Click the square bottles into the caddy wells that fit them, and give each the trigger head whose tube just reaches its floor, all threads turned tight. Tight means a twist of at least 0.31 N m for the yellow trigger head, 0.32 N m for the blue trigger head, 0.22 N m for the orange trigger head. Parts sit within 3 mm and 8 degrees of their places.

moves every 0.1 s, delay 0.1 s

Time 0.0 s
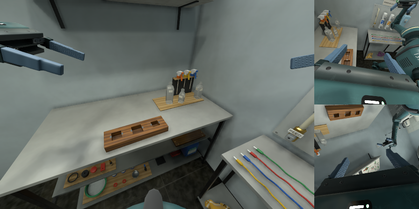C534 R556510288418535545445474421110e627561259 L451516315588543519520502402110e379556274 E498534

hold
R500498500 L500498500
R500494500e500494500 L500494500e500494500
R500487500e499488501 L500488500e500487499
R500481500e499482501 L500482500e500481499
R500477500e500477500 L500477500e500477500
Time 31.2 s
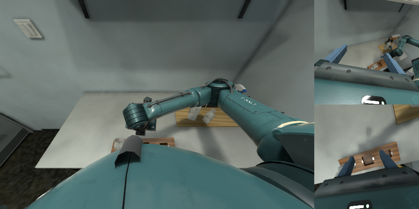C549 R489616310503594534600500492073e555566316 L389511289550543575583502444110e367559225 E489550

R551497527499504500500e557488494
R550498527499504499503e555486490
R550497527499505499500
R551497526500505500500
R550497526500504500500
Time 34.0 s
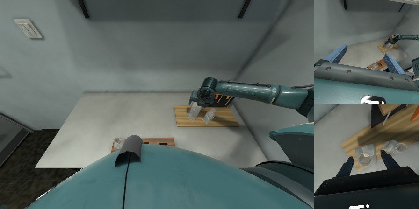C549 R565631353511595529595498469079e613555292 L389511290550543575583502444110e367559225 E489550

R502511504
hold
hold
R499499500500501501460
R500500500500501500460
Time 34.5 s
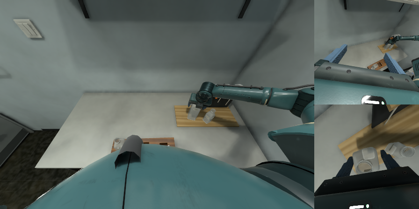C549 R565637355511595529595498469079e612556293 L389511290550543575583502444110e367559225 E489550

R500500500500500500460
R500500500500500500460
R500500500500500500460
R500500500500500500490
R500500500500500500490
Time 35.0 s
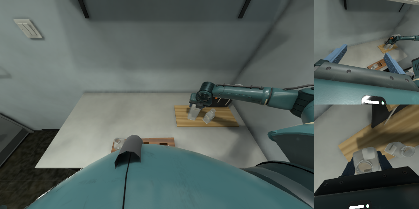C549 R565637355511595529595499469057e612556293 L389511290550543575583502444110e367559225 E489550

R500500500500500500490
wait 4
R500486500
R498472498
R489468492500499500500
R479474485500497500500
R467483478500496500500
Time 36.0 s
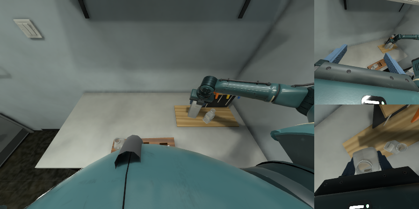C549 R562626353510595529595499470057e613553292 L389511290550543575583502444110e367559225 E489550

R458492472499495500500
R454497468499495500500e483505516
R454498468500495500500e480506518
R454498468500494500500e476509519
R453498467500494500500e472511520
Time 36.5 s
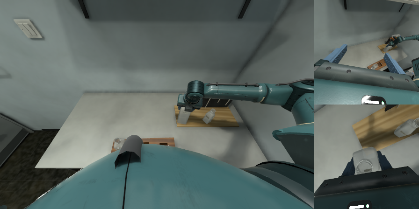C549 R540622338508595530598499479057e607555299 L389511290550543575583502444110e367559225 E489550

R454497467500494500500
R454497468500495500500
R454498468499495500500
R453498468499494500500
R453497467500494500500e452511516
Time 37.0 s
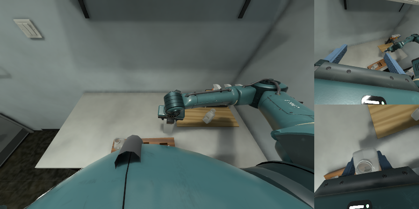C549 R515621321505595531599499489057e589562309 L389511290550543575583502444110e367559225 E489550

R454497468500494500500e449509513
R454497468500495500500e447510509
R455498468499495500500e446511504
R458500470500495500500e450510500
R465505475500495501500e459509496 L500500500
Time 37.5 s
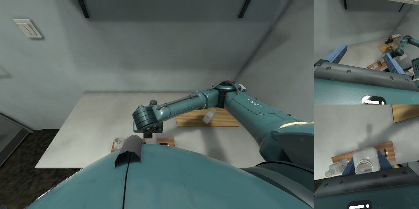C549 R490619305502595531600498499057e562568315 L389511290550543575583502444110e367559225 E489550

R477512484
R489517492
R496512498
R499505499500499500500
hold
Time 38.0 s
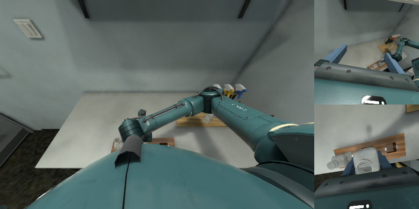C549 R482625299500595531600499502057e550572313 L389511290550543575583502444110e367559225 E489550

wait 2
R500501501
R499503501
R498504501500499500500
R498505500
R499505500
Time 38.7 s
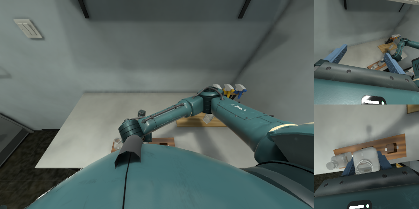C549 R481626299500595531600499503057e550573313 L389511290550543575583502444110e367559225 E489550

R500506500
R501506500
R501506500
R500505500
R500505500
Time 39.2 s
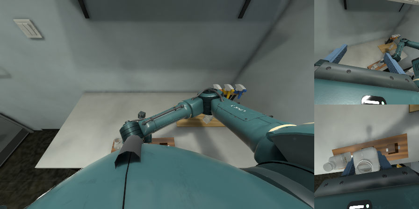C549 R481629299500595531600499504057e550574313 L389511290550543575583502444110e367559225 E489550

R500505500
R500505500
R499505500
R499506500
R500506500
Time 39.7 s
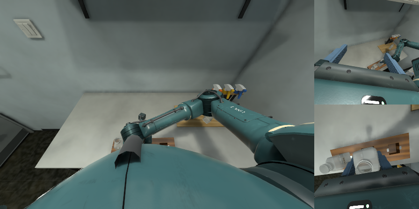C549 R481632299500595531600499504057e550575312 L389511290550543575583502444110e367559225 E489550

R500505500
R500505500
R500506500
R500506500
R499505500
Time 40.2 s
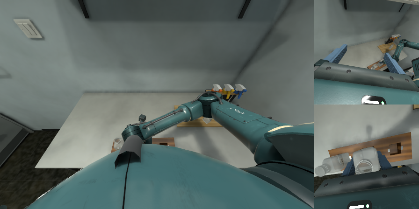C549 R481635299500595531600499504057e550576311 L389511290550543575583502444110e367559225 E489550

R499506500
R500508500
R500510500
R500512501
R500500501
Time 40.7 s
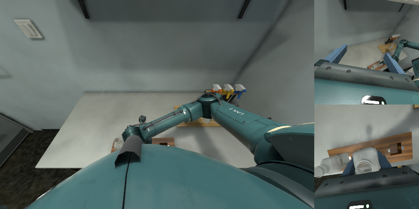C549 R481636299500595532600499504057e550577311 L389511290550543575583502444110e367559226 E489550

R499500501
hold
hold
hold
hold
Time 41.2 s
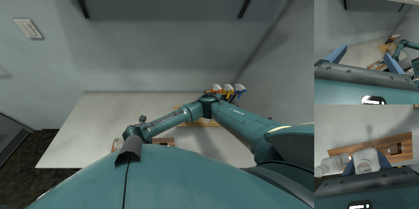C549 R481636299499595531600499504057e550577311 L389511290550543575583502444110e367559225 E489550

R500500500
hold
hold
hold
R499500500500500500520
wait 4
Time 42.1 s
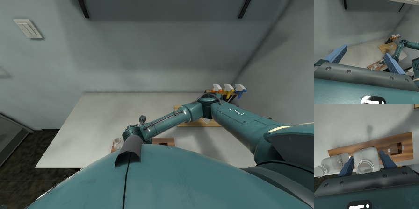C549 R481636299499595532600499504076e551577311 L389511290550543575583502444110e367559225 E489550

R500491497
R500478493
R504464491
R510455491500499500500e498473513
R521457498500497499500e510455521
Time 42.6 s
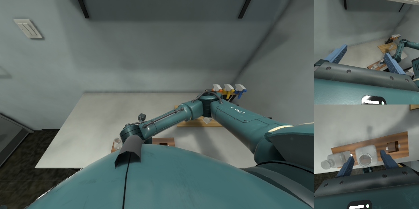C549 R482627296499595532600500504077e550575312 L389511290550543575583502444110e367559225 E489550

R534464508500495499497e529453519
R543473516499495499500e548466510
R547479520499494499500e561474502
R549486522499494499500
R550494522499494499500
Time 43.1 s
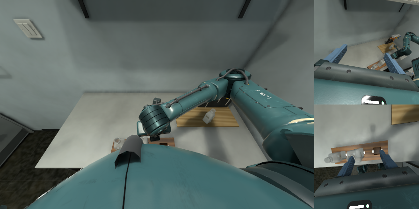C549 R499609301497595531599499512074e568556318 L389511290550543575583502444110e367559225 E489550

R550502522500494500500
R550508522500494500497
R550511522500494499500
R550513523500494499500
R550513523500494500500e548487454
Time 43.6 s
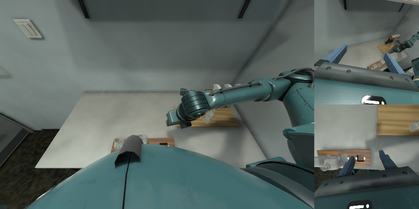C549 R526610312494595529597499524071e603550303 L389511290550543575583502444110e367559225 E489550

R549513522500494500500e540486455
R549512522500494500500
R549512522499494499497
R550513522500493499500
R550513522500493500500
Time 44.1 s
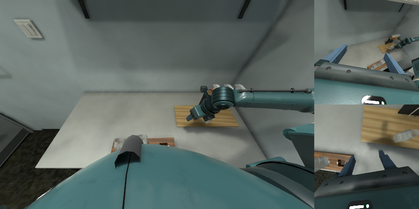C549 R552617323491596527594499534068e623544280 L389511290550543575583502444110e367559226 E489550

R550513522500494500500
R549512522500494499500
R548512522500494499500
R547511521500494500497
R539509517500495500500
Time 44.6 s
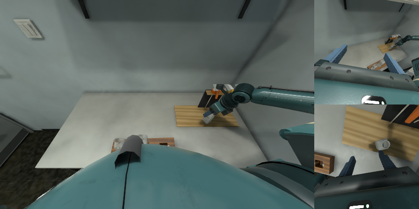C549 R579625334488596525589499545068e629542267 L389511290550543575583502444110e367559226 E489550

R528507512500496499500
R516504507
hold
R501500501
hold
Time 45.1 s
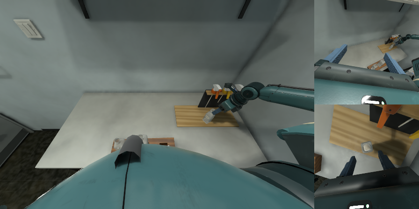C549 R592628340487596524586499550065e629541266 L389511290550543575583502444110e367559226 E489550

hold
R498511503
R497523506
R497531508
R497532508
R496533508e490510521
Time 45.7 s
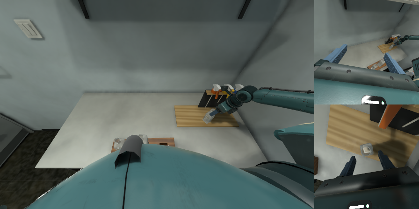C549 R591636342487596524587499550065e627544271 L389511290550543575583502444110e367559225 E489550

R496532508e489510521
R496526508
R497521504
R498511502
hold
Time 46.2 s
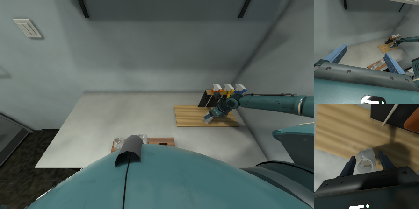C549 R589650346487596524586499550065e622549281 L389510290550543575583502444110e367559225 E489550

hold
R501499500500500500460
R501499501500500500460
R500500501500500500460
R499500500500500500460
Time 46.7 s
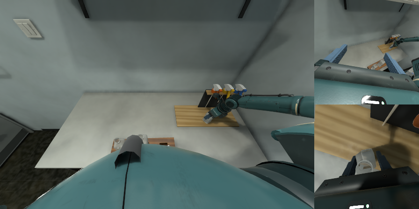C549 R589651346487596524586499550051e622550281 L389510290550543575583502444110e367559225 E489550

R500500500500500500460
R500500500500500500490
R500500500500500500490
R500500500500500500490
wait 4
R500487494
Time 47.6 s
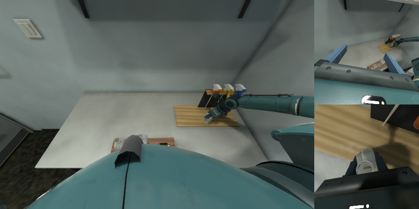C549 R589651346487596524586499550043e622550281 L389510290550543575583502444110e367559225 E489550

R497475487
R487471480500502500500
R474475476500504500500
R462484474500506500500
R455493474499508501500
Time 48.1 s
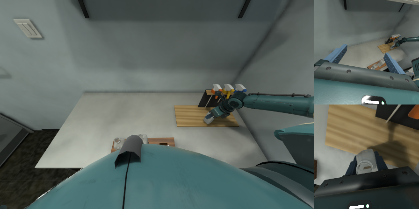C549 R583640338488596525588499548043e626545274 L389510290550543575583502444110e367559225 E489550

R451497473499509501500
R450497473499509500500
R450496473500509500500e486509524
R450496473500509501500
R451496473499509501500
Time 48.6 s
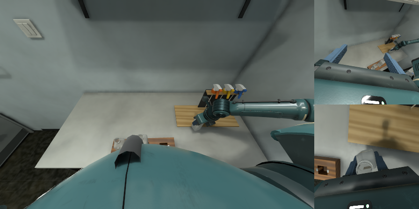C549 R558637325492596526594499534043e622549281 L389510290550543575583502444110e367559225 E489550

R451497472499509500500
R451496474500509500500
R451496473500509500500
R451496473499509500500e454526531
R452497473499509500500e448525528
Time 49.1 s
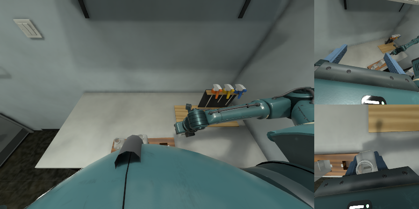C549 R532635311496596528598499518043e606561297 L389511290550543575583502444110e367559225 E489550

R455500476500508500500e448525522
R462504479500507501500e454524513
R475511486
R488516493500502500500
R496513498500501500500
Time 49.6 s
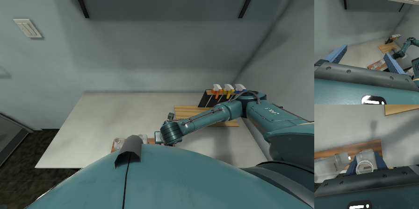C549 R511636300499596528600499505043e582573307 L389510290550543575583502444110e367559225 E489550

hold
hold
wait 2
R500501500
R500503499
R500505498500501500500
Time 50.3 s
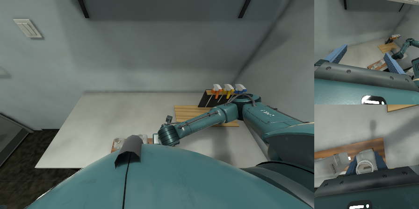C549 R510639300500596528600499504043e581575307 L389510290550543575583502444110e367559225 E489550

R500505499
R501505500
R501505500
R500506500
R499506500
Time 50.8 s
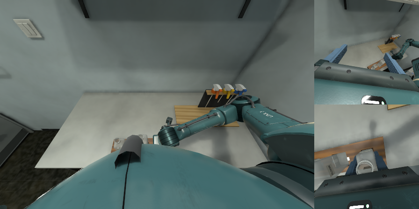C549 R510642299500596528600499503043e581577306 L389510290550543575583502444110e367559225 E489550

R500506500
R499507500
R499505500
R499505500
R499505500
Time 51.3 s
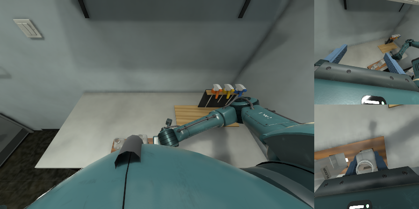C549 R510645299500596528600499503043e580578305 L389510290550543575583502444110e367559225 E489550

R499505500
R499505500
R499506500
R499506500
R499506500
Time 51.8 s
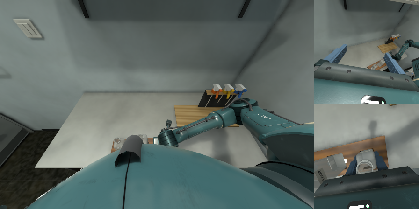C549 R510648299500596528600499503043e580579304 L389510290550543575583502444110e367559225 E489550

R499505500
R499505500
R499506500e500499500
R499508500
R499510501
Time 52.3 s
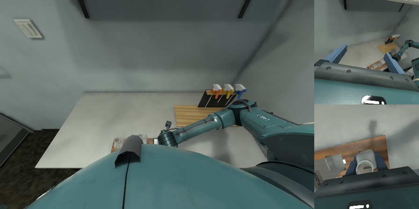C549 R510650299501596528600499503043e580580304 L389511290550543575583502444110e367559226 E489550

R500500501500500500500
R499500501
hold
hold
R499500501499500500500
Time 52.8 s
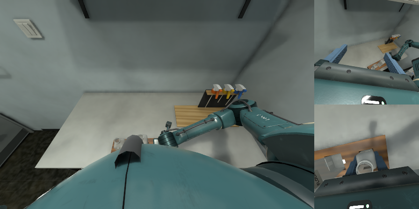C549 R510650299500596528600499503043e580580304 L389511290550543575583502444110e367559226 E489550

hold
R499500501500500500520
R498500501499500501500
hold
hold
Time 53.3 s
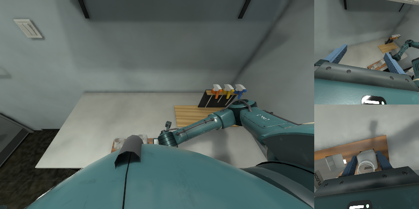C549 R510650299499596528600500503062e580580304 L389511290550543575583502444110e367559225 E489550

hold
R501491497
R501478493
R503465492
R507456493500500500497e507482508
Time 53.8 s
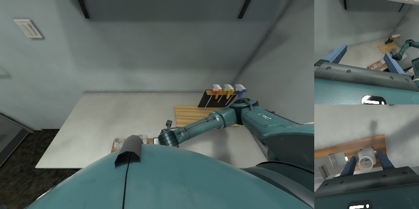C549 R510644297499596527600500503063e581579304 L389511290550543575583502444110e367559226 E489550

R516455502499500500500
R527460514497500500496
R535467523496501499500
R538471527497501499500
R539474529497501500500
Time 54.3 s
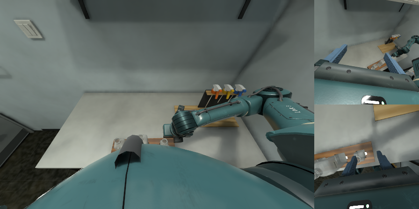C549 R522624303500597524600500502059e594566305 L389511290550543575583502444110e367560226 E489550

R540476530497500500497
R541480531497500500500
R541483531497501500500
R542485532497501500500
R543486532497501500496
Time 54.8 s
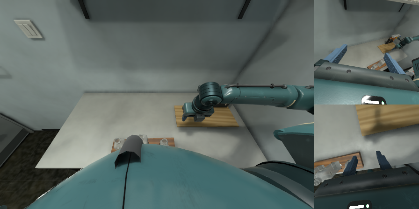C549 R544613319499598518600500501056e615551291 L389511290550543575583502444110e367560226 E489550

R543486532497501500500
R542486532497501499500
R543487533497500499500
R543487532497500500496
R543487531497501500500e503492496
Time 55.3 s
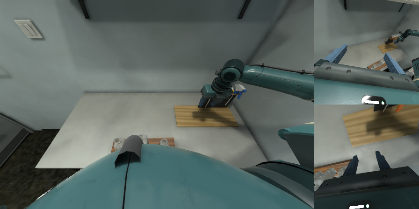C549 R567605335500599512600500500048e623544280 L389511290550543575583502444110e368560226 E489550

R542486531497501499500
R542486533497500499500
R542487532497500500496
R543487531497501500500
R543486532497501499500
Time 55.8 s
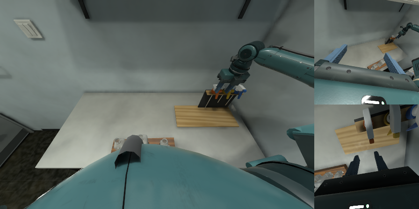C549 R590598352499600505600501499044e623541281 L389511290550543575583502444110e367559226 E489550

R539488530497500499500
R536489528498500499500
R528494521498501499500
R518502513
R508506506
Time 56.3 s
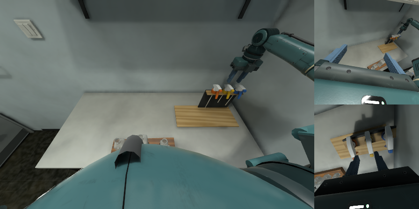C549 R608593365499600500600501498044e617541290 L389511290550543575583502444110e367559226 E489550

R503504502
hold
hold
hold
R500501501
R501508507500499500500e495500506
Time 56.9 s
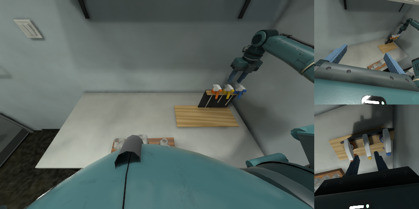C549 R610595366500600500600500498044e616542291 L389511290550543575583502444110e367559226 E489550

R502517512500498500500e491502510
R502523512500498500500e490505512
R501526508
R501523504
R501518502
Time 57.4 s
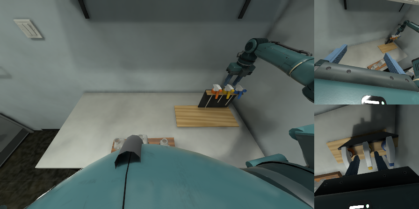C549 R611605371500600500600500500044e612543296 L389511290550543575583502444110e367559226 E489550

R500510501
hold
hold
R500499499500499500460
R500500500500499500460
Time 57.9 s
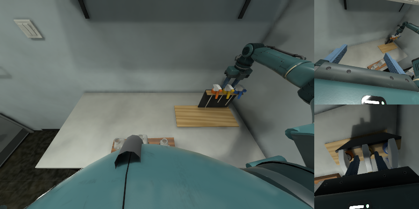C549 R611608371500600500600500500044e611545296 L389511290550543575583502444110e367559226 E489550

R500500500500500500460
hold
hold
hold
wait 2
R500486500
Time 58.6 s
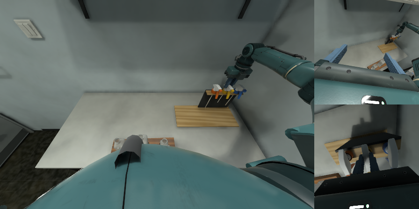C549 R611608371500600500600500501016e611545296 L389511290550543575583502444110e367559226 E489550

R500470500
R500456500
R500450499
R500451499
R499457498500498500500
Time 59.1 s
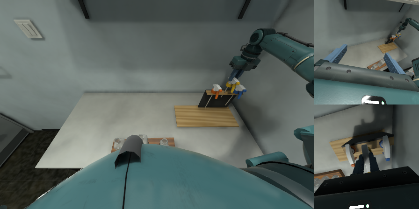C549 R611592371500600500600500501016e612540296 L389511290550543575583502444110e367559226 E489550

R495472492500490499500
R491487484500480499500e511494487
R485498472500468500500e519499478
R480502464500458500500e522502471
R477504460500453500500e520502471
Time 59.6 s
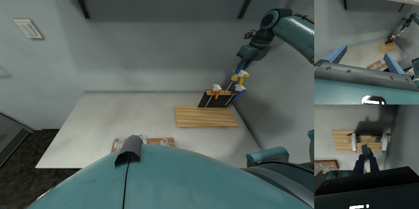C549 R607579364501600501596499528016e617536290 L389511290550543575583502444110e367559226 E489550

R474504460499451500500
R470505462499450500500
R468505466500449499500
R464505469500449500500
R461504472500450500500
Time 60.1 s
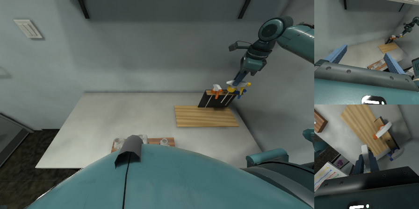C549 R592581345501600501538499592016e625538277 L389511290550543575583502444110e367559226 E489550

R459505474500449500500
R457505475500449500500
R457505476500450499500e495500512
R458504476500451499500e493499515
R458504476500451500500e492500516
